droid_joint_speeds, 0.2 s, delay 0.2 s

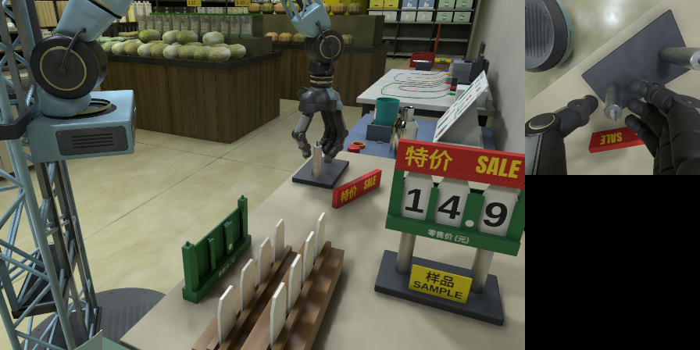R joints 6 33 3 113 -3 34 -12, 659 -43 101, 0 0 -100, 98 18 0, 42, tips 0 -34 176, 30 32 178, 0 32 178, -30 32 178. Torso joints 506. Camera 228 -975 466, 25 88 -40, 96 -28 0

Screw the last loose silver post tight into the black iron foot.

[0.35, 0.03, 0.46, 0.02, -0.52, 0.02, -1.50, 0.72, 0.000, 0.000, 0.000, 0.000, 0.000, 0.000, 0.000, 0.000, 0.000, 0.000, 0.000, 0.000, 0.000]
